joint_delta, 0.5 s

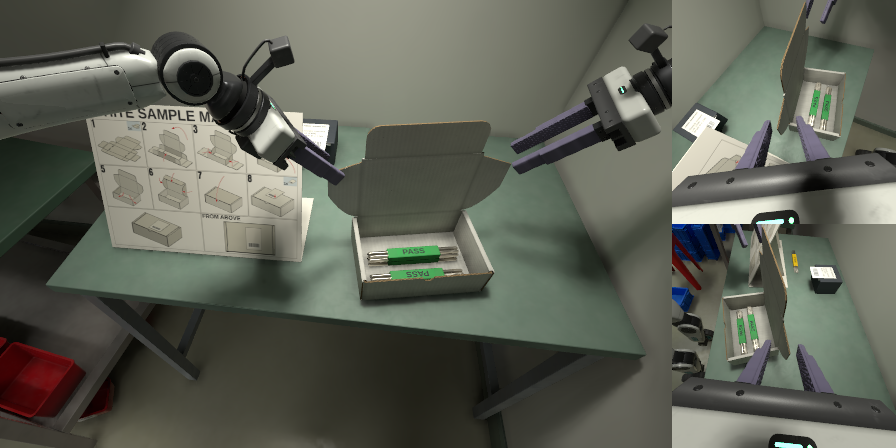R joints 62 32 -15 50 71 -103 -74, 617 -308 225, 17 62 -77, 97 -26 0, 48. L joints 91 37 -95 93 95 -46 -7, 575 31 225, 31 -56 -77, -88 -48 0, 45. Torso joints 398. Base. Head 2 50. Camera 147 3 583, 64 2 -77, 3 -100 0

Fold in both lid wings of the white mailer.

R473480496512493530505497 L484459479462489530502497 B500500500 E499500
